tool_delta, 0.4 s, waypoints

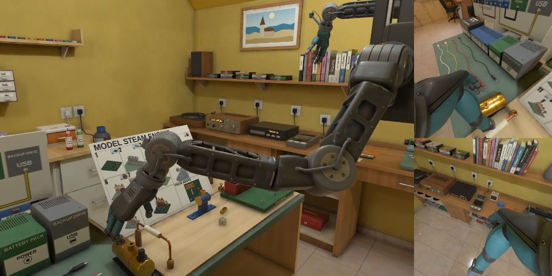R 535 -56 1549, -49 87 -2, 59 34 73, 96, tips 15 -12 123, 21 106 124, 4 106 125, -13 107 122. L -179 373 642, 1 90 44, 78 -29 56, 69, tips 15 -5 124, 21 -89 125, 4 -89 125, -12 -90 122. Base. Camera 503, 0 24 97, 100 -1 0

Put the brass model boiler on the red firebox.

R500500500 L478471556502501498499t500500500i500500500m500500500r500500500 B500500500
